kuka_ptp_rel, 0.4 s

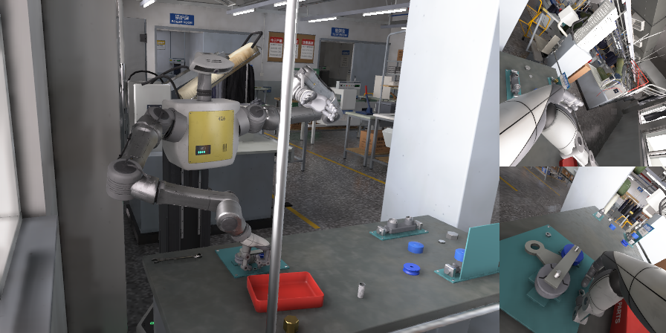R joints 57 50 -70 100 87 -46 -27, 616 -114 13, 0 0 -100, 16 99 0, 10, tips 17 32 123, 19 69 123, 7 47 79, -11 43 71. L joints 48 86 2 139 -113 79 -23, 503 232 523, 70 -70 -15, -64 -70 31, 104, tips 9 10 133, 25 -112 135, 7 -113 135, -11 -113 131. Torso joints 774. Camera 1575 -855 678, -78 57 -25, 58 81 4

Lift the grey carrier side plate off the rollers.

R: PTP_REL {A1 2.13, A2 1.70, A3 0.09, A4 2.30, A5 1.04, A6 -0.79, A7 2.12}
R: GRIP(8.7)
R: SET_thumb({thumb_x 0.0, thumb_y 0.3, thumb_z -1.0})
R: SET_index({index_x -1.0, index_y 0.0, index_z 0.1})
L: PTP_REL {A1 -0.10, A2 0.01, A3 0.04, A4 0.07, A5 -0.05, A6 -0.02, A7 0.05}
